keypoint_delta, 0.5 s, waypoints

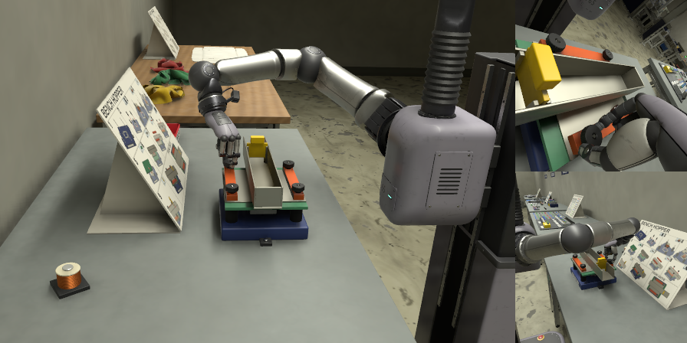R -52 411 1053, -1 100 0, 54 1 -84, 10, tips 14 24 104, 13 56 105, 5 38 53, -8 36 47. Base. Camera 522, 1 38 92, 100 -4 0

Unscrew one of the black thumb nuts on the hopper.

R501500501500500482504499516t502531486i505469485m500500500r500500500 B500500500
